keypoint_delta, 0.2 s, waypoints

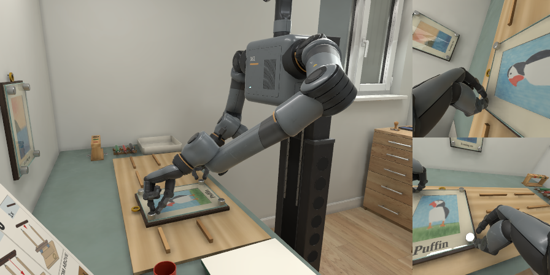R -20 377 954, 1 91 -40, -97 11 22, 4, tips 17 32 124, 25 61 125, 6 44 75, -13 40 67. L -145 376 701, -19 91 -36, 96 9 -26, 0, tips 17 -37 123, 24 -56 124, 6 -44 66, -13 -42 59. Base. Camera 425, 0 23 97, 100 0 0

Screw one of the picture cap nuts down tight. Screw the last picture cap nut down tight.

R500493500505500498496501500t500500500i500501500m500500501r500500500 L498492501502501499501501499t499503501i500497501m500500505r500502506
